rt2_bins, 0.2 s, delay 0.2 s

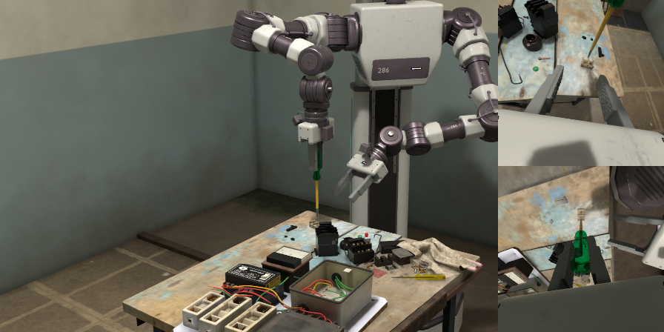R 445 -318 796, 0 0 -100, -72 69 0, 22. L 414 -239 702, 44 -70 -56, -85 -53 1, 58. Camera 2189 -588 1365, -95 5 -30, 6 100 -4

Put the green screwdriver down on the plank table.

0 128 128 128 128 128 204 255 126 157 146 143 137 131 109
